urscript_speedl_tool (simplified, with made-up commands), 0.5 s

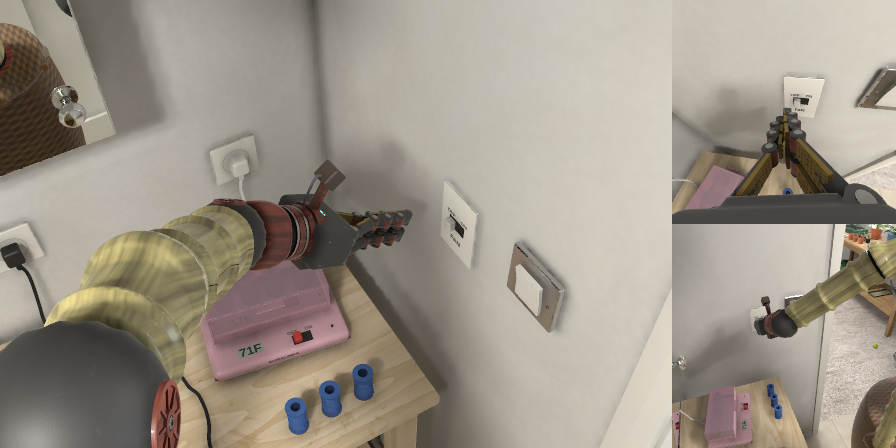R 35 757 675, 67 54 52, 62 -1 -79, 0. Camera 1120, -4 74 67, 100 6 0

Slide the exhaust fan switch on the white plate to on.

speedl(in_tool([0.000, 0.006, 0.107, 0.00, 0.00, 0.00]), a=5)
rq_move(255)
